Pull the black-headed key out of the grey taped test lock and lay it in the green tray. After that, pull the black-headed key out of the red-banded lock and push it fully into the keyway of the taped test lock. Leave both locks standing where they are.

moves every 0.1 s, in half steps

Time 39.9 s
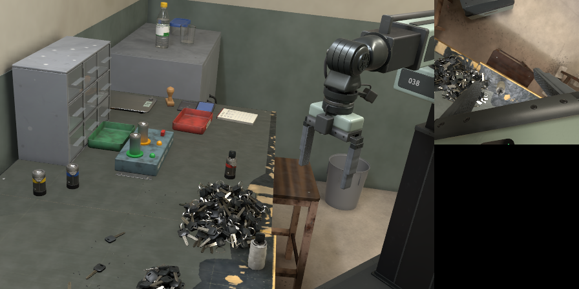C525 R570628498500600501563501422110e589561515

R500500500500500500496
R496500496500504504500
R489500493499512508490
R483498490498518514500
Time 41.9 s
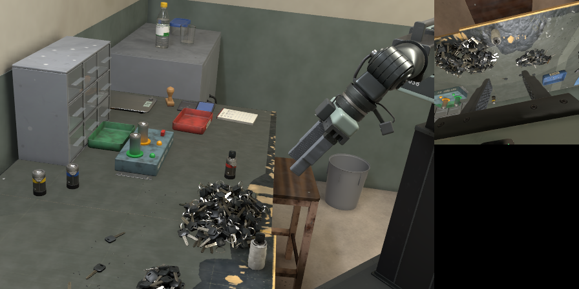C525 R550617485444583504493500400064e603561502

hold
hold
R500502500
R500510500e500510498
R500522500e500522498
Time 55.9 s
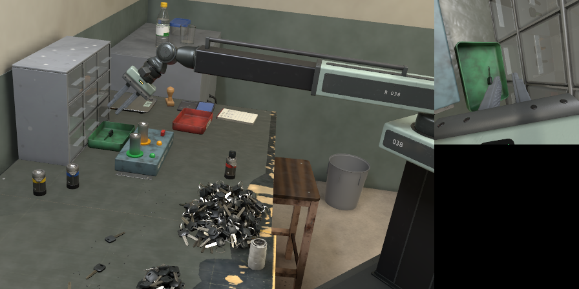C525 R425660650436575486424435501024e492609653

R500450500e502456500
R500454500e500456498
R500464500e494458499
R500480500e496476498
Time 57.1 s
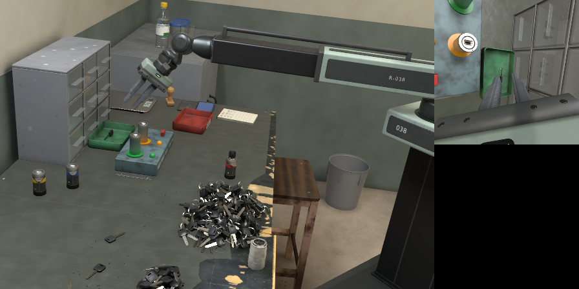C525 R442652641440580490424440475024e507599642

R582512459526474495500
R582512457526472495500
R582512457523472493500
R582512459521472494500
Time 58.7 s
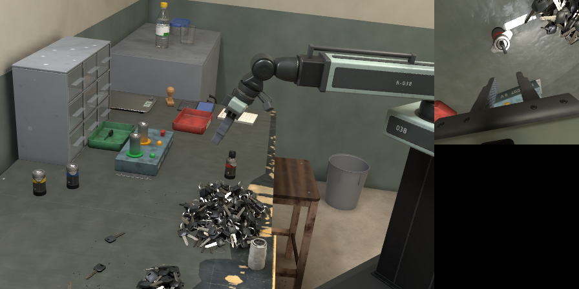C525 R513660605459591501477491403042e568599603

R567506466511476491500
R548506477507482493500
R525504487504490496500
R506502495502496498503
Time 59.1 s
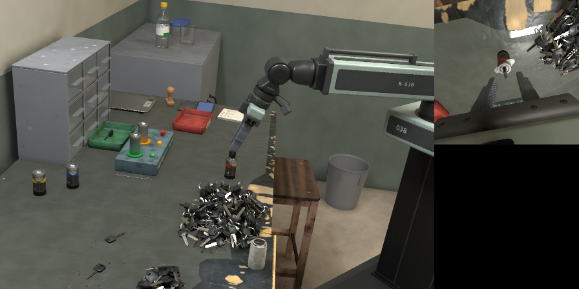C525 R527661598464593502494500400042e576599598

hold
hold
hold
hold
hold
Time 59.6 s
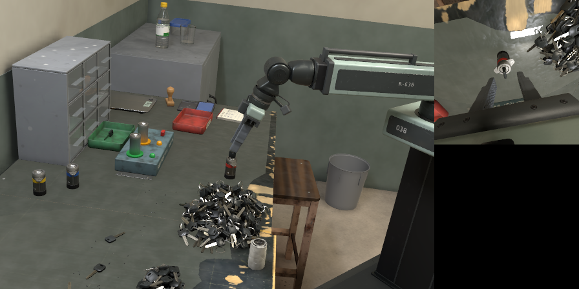C525 R526661598464593502495500400045e575599598

R500504500
R500516500e502518502
R500530500e502532502
R500538500e502538502
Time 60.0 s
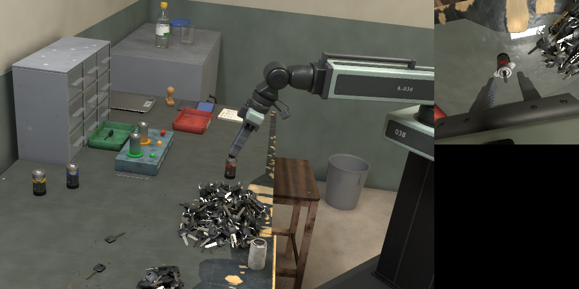C525 R526666598464593502495500400045e575602598

R500532500e502532502
R500516500e502516502
hold
hold
hold
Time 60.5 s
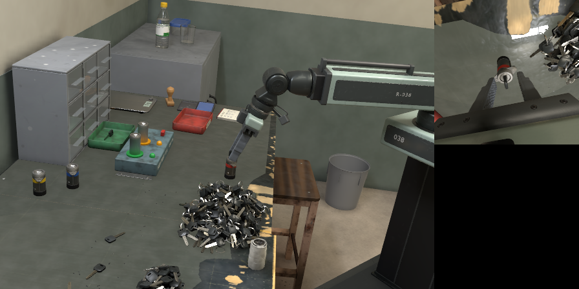C525 R526669598464593502495500400045e575606598

hold
R488492499499502508500
R472484497500504516497
R461480496500506520500
R463478496502506520500
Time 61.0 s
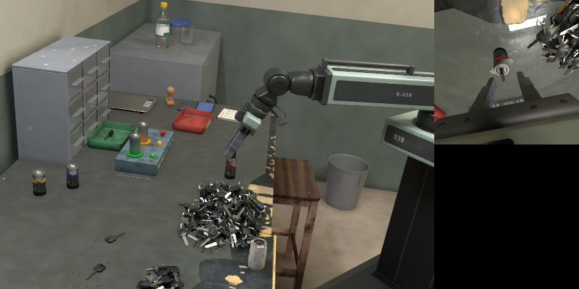C525 R521666597456590503492500400045e576606597

R490492501501504506500
R521510506499502490478
R531518507498502484500
R528516503498500484500
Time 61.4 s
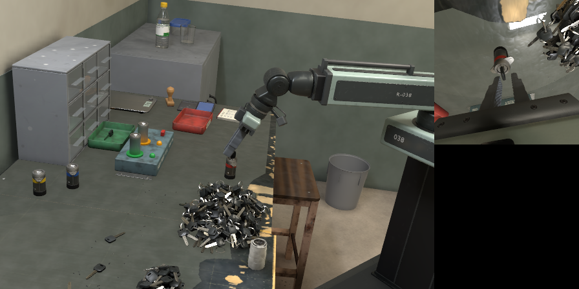C525 R523667598458591504489500401021e576606597

R520510502499500488500
R512506503499500492500
hold
R502502500500500498500
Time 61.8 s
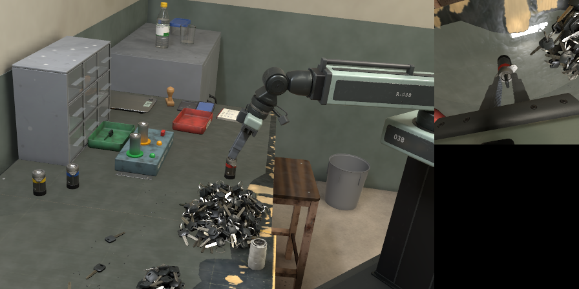C525 R526669599464593503489500401021e575606598

R500500500500500500478
R500500500500500500500
hold
hold
hold
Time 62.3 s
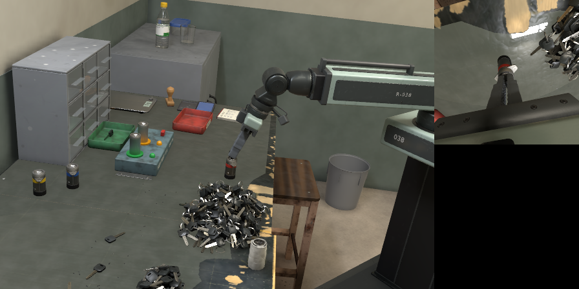C525 R526669599464593503489500401005e575606598

hold
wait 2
R500494500
R500482500e500482500
R500466500e500468500
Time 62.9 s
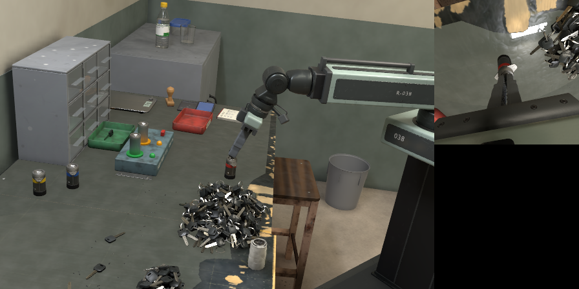C525 R526667599464593503489500401005e575605598

R500454500e502458500
R500452500e502456500
R500460500e500462500
R500478500e500480500
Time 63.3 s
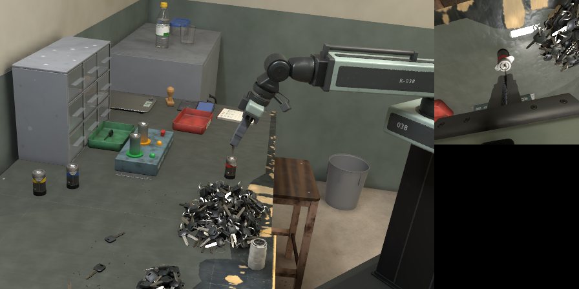C525 R526659599464593503489500401005e575595598

R500496500e500496500
hold
hold
hold
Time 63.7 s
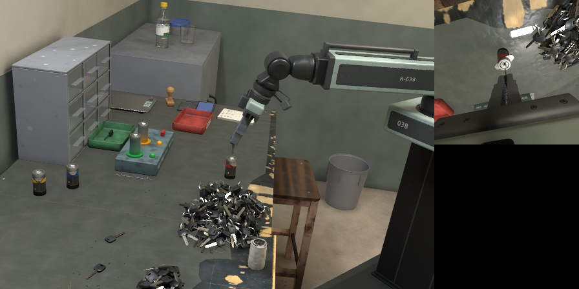C525 R526657599464593503489500401005e575595598

R503498473500500502500
R506498445
R509496420500500504500
R510496406500500504500
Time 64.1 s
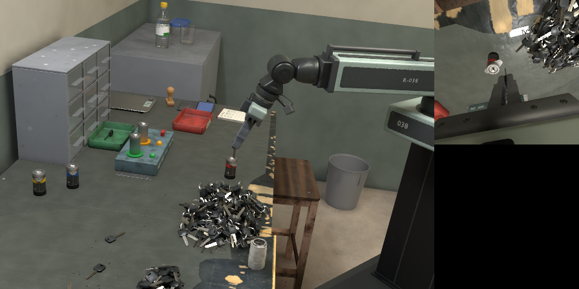C525 R527657591463593504489500401005e577595589

R511496400500500504500
R513498398
R513498398498500502500
R513498398
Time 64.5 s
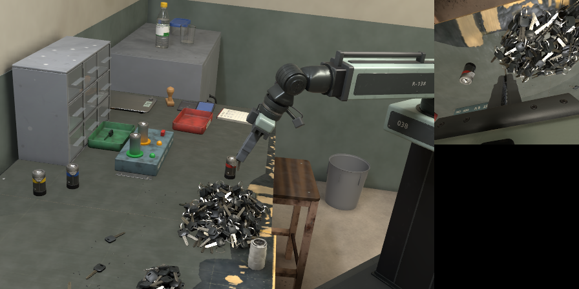C525 R530656566460592505489501401005e580595570

R513498398
R513498398498498500500
R513500398
R511502400
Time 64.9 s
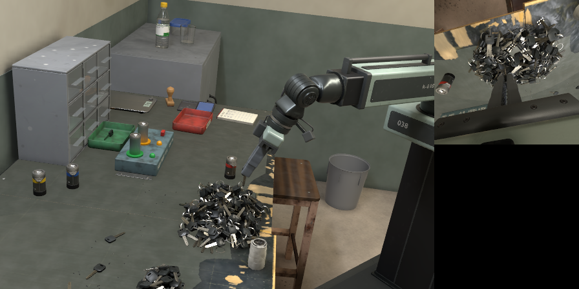C525 R533656543460591505489500401005e582595552

R511502400
R513502398
R515502398498500498500
R513502398498500496500
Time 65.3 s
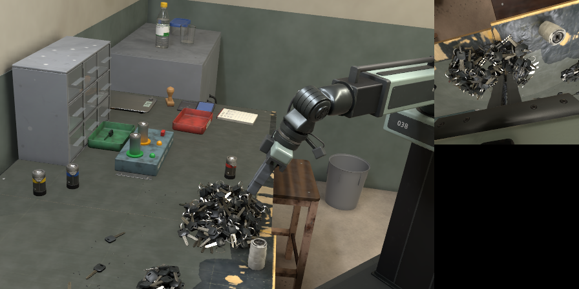C525 R535656523460591505489500401005e582595532

R513504400500500496500
R513504402500500496500
R512504412498500496500
R510502426498498496500
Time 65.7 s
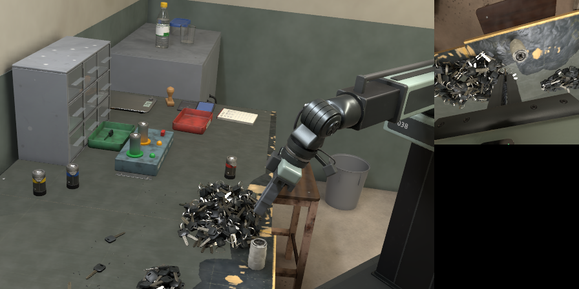C525 R538657500463593505488500401005e582595513

R508502445
R506502463500500498500
R502500484
hold
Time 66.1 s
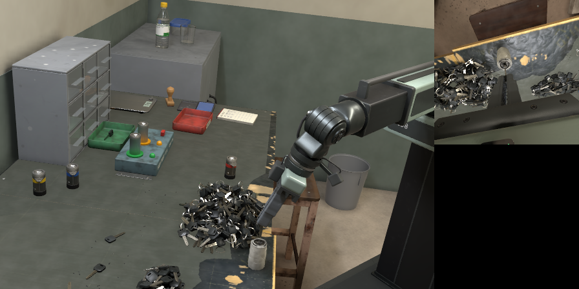C525 R539657491464593505489501401005e581595505

hold
R500500500
hold
R500504500
R500518500e498518502
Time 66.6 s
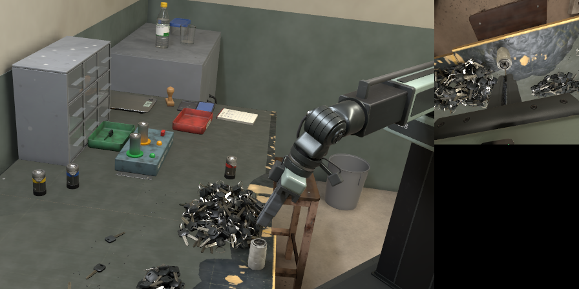C525 R539658491464593504489500401005e581595505

R500534500e498534502
R500546500e498542502
R500546500e498544502
R500538500e500540502
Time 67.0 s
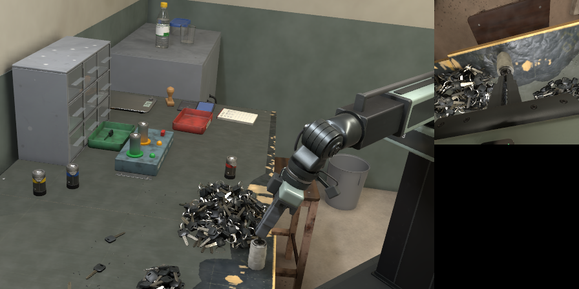C525 R539666491464593504489500401005e581604505

R500524500e500524502
hold
R500504500500500498500
hold
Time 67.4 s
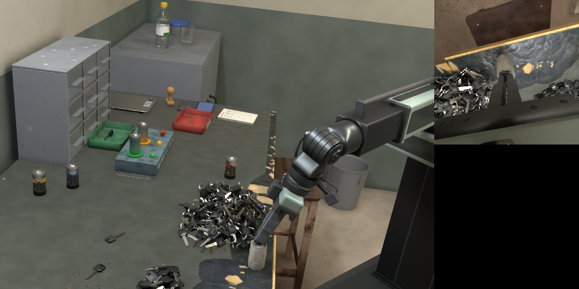C525 R539669491463593504489500401005e582607506

hold
R498502498500500500500
hold
hold
hold
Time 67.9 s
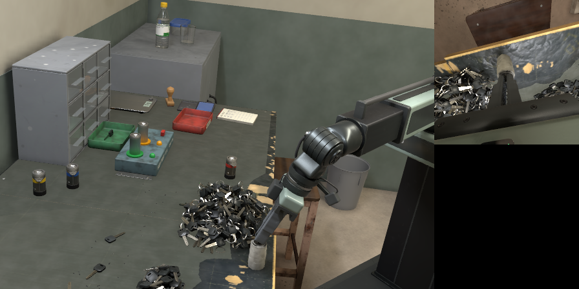C525 R539669491463593504489500401005e582607505

R498502500500500498515
R498502500500500498527
hold
hold
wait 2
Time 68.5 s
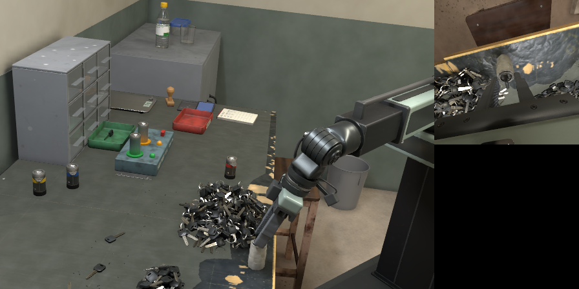C525 R539669491463593504489500401032e582607506

hold
R502498500500500500504
R516496498500500504500
R534494496501500506505
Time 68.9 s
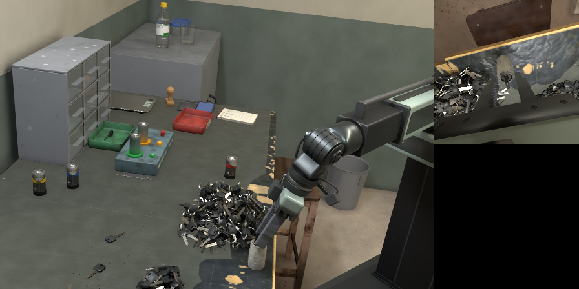C525 R540669491462593504489500401036e584607506

R552490494501500510500
R562488493501500512506
R566488493501500512500
R562488493501500510503
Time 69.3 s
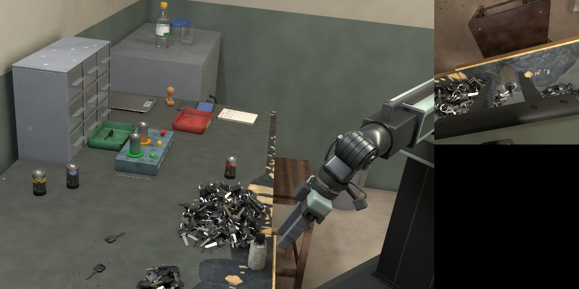C525 R553667489455589505489500401047e600607505

R550490494501500510500
R536492496
R520496498502500502500
hold
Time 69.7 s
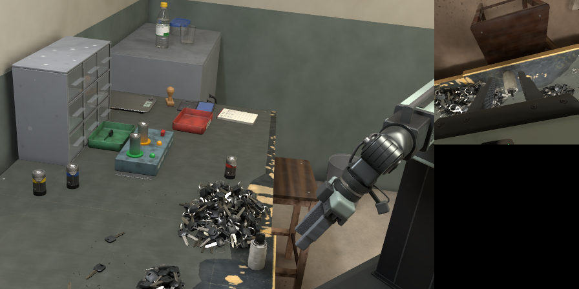C525 R561665488450587506489500401050e610607505

R500500500500500500500
hold
hold
hold
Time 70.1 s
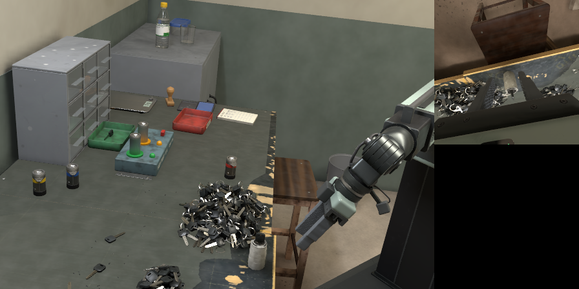C525 R561665488450587506489500401050e610607505

hold
hold
hold
hold
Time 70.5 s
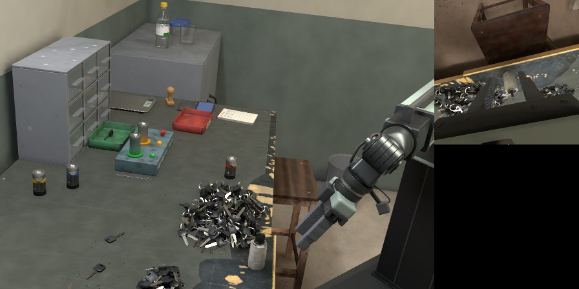C525 R561665488450587506489500401050e610607505

hold
hold
hold
hold
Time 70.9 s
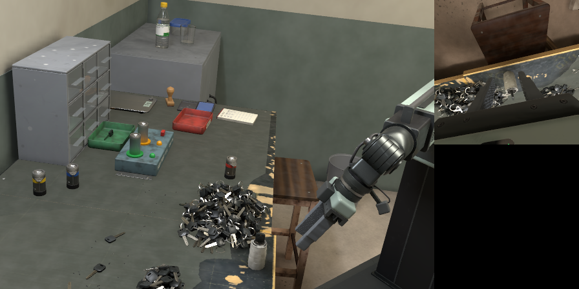C525 R561665488450587506489500401050e610607505

done
